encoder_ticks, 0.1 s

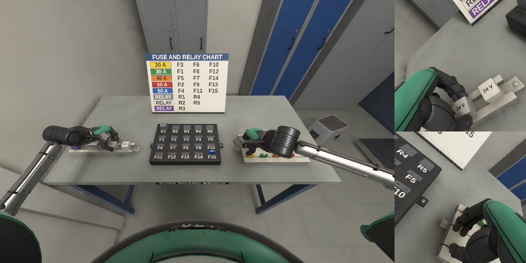R joints 31 67 -57 132 25 -70 68, 390 -199 82, -1 0 -100, 100 -2 -1, 19, tips 15 30 124, 24 64 125, 6 64 125, -10 40 64, -22 40 58. L joints -9 43 6 111 37 -62 11, 438 374 45, 0 1 -100, -100 0 0, 26, tips 15 -24 125, 24 -64 126, 7 -66 125, -10 -40 66, -21 -39 59. Torso joints 362. Base. Head 0 49. Camera 90 0 555, 64 0 -77, 0 -100 0
2406,2811,1399,3554,2332,1252,2820,19,15,30,124,24,64,125,6,64,125,-10,40,64,-22,40,58,1946,2539,2115,3306,2466,1339,2172,26,15,-24,125,24,-64,126,7,-66,125,-10,-40,66,-21,-39,59,362,0,0,2048,2048,2603

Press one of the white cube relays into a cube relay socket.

2379,2863,1404,3541,2331,1322,2820,19,15,30,124,24,64,125,6,64,125,-10,40,66,-21,39,58,1953,2555,2133,3335,2483,1302,2183,9,16,-39,121,23,-56,124,6,-61,123,-10,-40,63,-20,-39,56,362,0,0,2048,2049,2603
